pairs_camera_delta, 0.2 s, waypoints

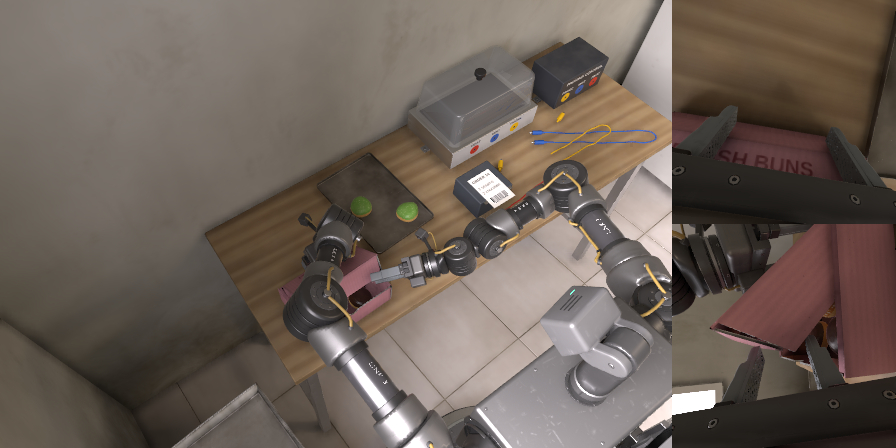R 104 134 1384, -94 27 20, 25 20 95, 47. L -34 84 1489, -13 29 95, 83 -49 26, 100. Base. Camera 1362, -6 -54 -84

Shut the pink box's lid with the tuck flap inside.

R: position x=+1 y=+5 z=+0 rotation rx=-14.6 ry=+10.0 rz=+2.6 grip=+3 | L: position x=+0 y=+0 z=+1 rotation rx=-0.1 ry=+0.1 rz=+0.2 | base forward=+0 left=+0 turn_left=+0.0
